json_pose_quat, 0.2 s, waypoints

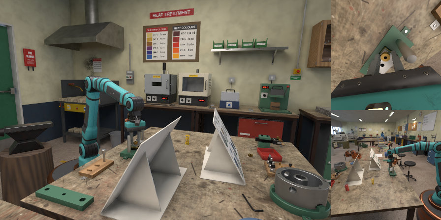R 714 -278 74, 0 0 -100, -59 -81 0, 32. Base. Camera 1287 -1185 445, -39 91 -17, 92 39 2
{"arm": {"position": [0.714, -0.278, 0.074], "rotation": [0.000, -0.950, 0.311, -0.001], "gripper": 0.032}, "base": [0.000, 0.000, 0.000]}

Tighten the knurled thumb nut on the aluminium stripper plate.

{"arm": {"position": [0.714, -0.279, 0.075], "rotation": [0.001, -0.952, 0.307, -0.001], "gripper": 0.000}}
